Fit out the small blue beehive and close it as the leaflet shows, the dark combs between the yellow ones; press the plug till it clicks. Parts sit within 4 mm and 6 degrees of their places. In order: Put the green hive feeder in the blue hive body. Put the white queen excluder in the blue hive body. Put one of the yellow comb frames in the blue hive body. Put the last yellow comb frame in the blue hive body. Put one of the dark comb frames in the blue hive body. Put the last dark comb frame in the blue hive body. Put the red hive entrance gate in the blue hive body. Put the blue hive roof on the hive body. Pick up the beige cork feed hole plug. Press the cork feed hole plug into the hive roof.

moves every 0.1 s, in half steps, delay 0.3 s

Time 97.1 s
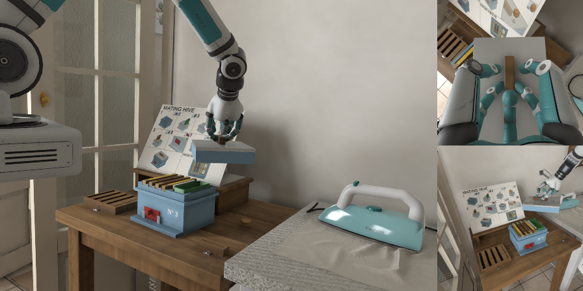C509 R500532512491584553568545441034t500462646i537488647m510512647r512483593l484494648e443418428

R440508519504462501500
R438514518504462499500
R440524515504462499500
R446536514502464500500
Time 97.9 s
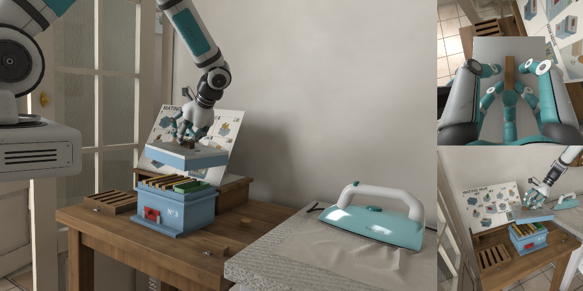C509 R473539521462582544589546491034t500462646i537488647m510512647r512483593l484494648e443422437

R493524497
hold
hold
hold
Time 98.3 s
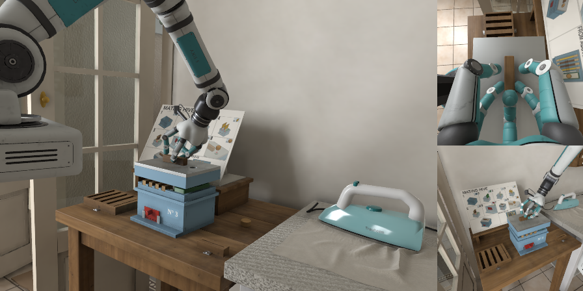C509 R468553523455582535588547506034t500462646i537488647m510512647r512483593l484494648e447431445

R502496498
hold
hold
hold
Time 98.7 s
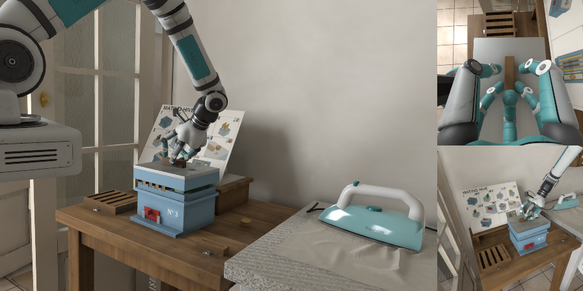C509 R467555522455582536588547506034t500462646i537488647m510512647r512483593l484494648e447431446

hold
R502508498
R502518500
R502522498
